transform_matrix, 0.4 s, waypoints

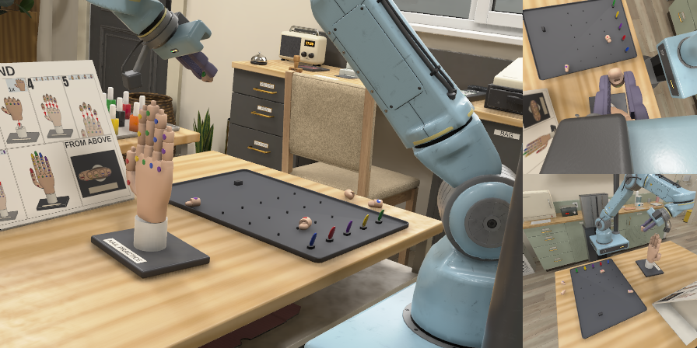R 554 54 305, -28 -71 -64, -95 14 27, 18. Base. Camera -269 901 466, 60 -75 -27, -76 -64 10
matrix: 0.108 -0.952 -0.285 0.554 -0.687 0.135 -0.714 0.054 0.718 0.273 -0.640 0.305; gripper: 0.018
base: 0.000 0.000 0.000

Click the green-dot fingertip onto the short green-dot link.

matrix: -0.111 -0.966 -0.233 0.572 -0.471 0.257 -0.844 0.141 0.875 0.016 -0.484 0.295; gripper: 0.000
